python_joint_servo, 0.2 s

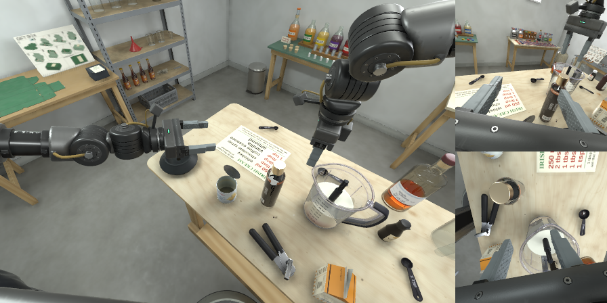R joints 121 25 -119 112 -66 21 -72, 492 -195 293, -1 0 -100, 91 -41 -1, 58. L joints 85 53 -114 117 13 4 -107, 533 101 296, 36 -92 -17, -93 -36 -1, 86. Torso joints 919. Base. Head 5 49. Camera 129 7 692, 66 6 -75, 9 -100 0
right.servo_j([2.108, 0.439, -2.078, 1.948, -1.154, 0.363, -1.261])
right.gripper.move(0.058)
left.servo_j([1.475, 0.917, -1.993, 2.038, 0.230, 0.070, -1.865])
left.gripper.move(0.086)
torso.move(0.919)
base.move(0.000, 0.000, 0.000)
head.move(0.086, 0.849)

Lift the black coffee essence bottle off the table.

right.servo_j([2.083, 0.305, -2.036, 1.887, -1.135, 0.379, -1.339])
left.servo_j([1.477, 0.919, -1.990, 2.025, 0.227, 0.083, -1.860])
